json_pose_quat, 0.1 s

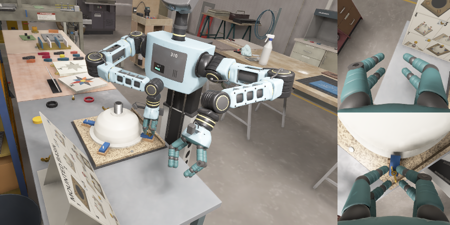R 285 63 72, 0 1 -100, -89 -45 0, 14, tips 18 -18 132, 19 13 130, -19 19 131, -19 -13 130. L 555 383 231, 61 -1 -79, -1 -100 0, 38, tips 18 27 131, 19 -27 131, -19 -27 131, -19 27 130. Base. Camera 1037 601 712, -74 -45 -50, -57 81 13
{"right": {"position": [0.285, 0.063, 0.072], "rotation": [0.003, -0.852, 0.523, 0.002], "gripper": 0.014, "thumb": [0.018, -0.018, 0.132], "index": [0.019, 0.013, 0.130], "middle": [-0.019, 0.019, 0.131], "ring": [-0.019, -0.013, 0.130]}, "left": {"position": [0.555, 0.383, 0.231], "rotation": [0.002, 0.946, -0.005, 0.325], "gripper": 0.038, "thumb": [0.018, 0.027, 0.131], "index": [0.019, -0.027, 0.131], "middle": [-0.019, -0.027, 0.131], "ring": [-0.019, 0.027, 0.130]}, "base": [0.000, 0.000, 0.000]}

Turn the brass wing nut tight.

{"right": {"position": [0.313, 0.055, 0.116], "rotation": [0.005, -0.861, 0.508, 0.006], "gripper": 0.021, "thumb": [0.018, -0.019, 0.132], "index": [0.019, 0.018, 0.131], "middle": [-0.019, 0.018, 0.131], "ring": [-0.019, -0.018, 0.131]}, "left": {"rotation": [0.002, 0.946, -0.006, 0.326], "gripper": 0.037, "thumb": [0.018, 0.027, 0.130], "middle": [-0.019, -0.027, 0.130], "ring": [-0.019, 0.027, 0.131]}}
